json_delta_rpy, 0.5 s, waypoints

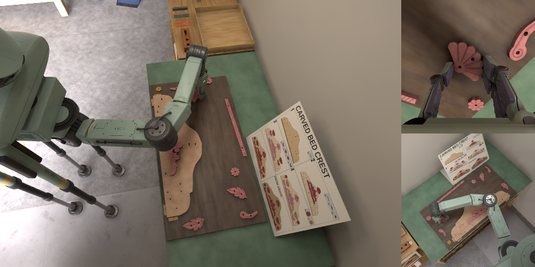R 685 290 32, 0 0 -100, -68 73 0, 52. Base. Camera 692 -415 1004, 2 45 -90, 100 2 3

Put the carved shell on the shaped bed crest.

{"arm": {"position": {"x": -0.5, "y": -17.9, "z": 47.7}, "rotation": {"roll": 0.1, "pitch": -0.2, "yaw": -11.4}, "grip": 0.35}}
